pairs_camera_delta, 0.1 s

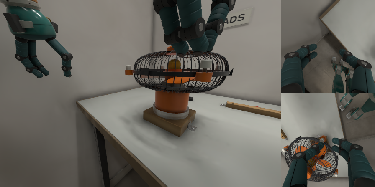R 74 -67 119, 13 93 35, -85 29 -44, 20, tips 0 -20 145, 12 18 147, -12 17 146. L -266 -67 288, -3 85 53, 100 2 2, 58, tips 0 38 146, 12 -37 147, -12 -37 146. Base. Head 15 16. Camera 164, 0 -96 -27

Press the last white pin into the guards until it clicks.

R: position x=+1 y=+0 z=+0 rotation rx=-0.1 ry=+0.0 rz=+0.2 grip=+1 thumb thumb_x=+0 thumb_y=+0 thumb_z=+0 index index_x=+0 index_y=+0 index_z=+0 middle middle_x=+0 middle_y=+1 middle_z=+0 | L: position x=+1 y=+0 z=+0 rotation rx=-0.1 ry=-0.1 rz=+0.1 grip=+1 thumb thumb_x=+0 thumb_y=+0 thumb_z=+0 index index_x=+0 index_y=+0 index_z=+0 middle middle_x=+0 middle_y=+0 middle_z=+0 | base forward=+0 left=+0 turn_left=+0.0
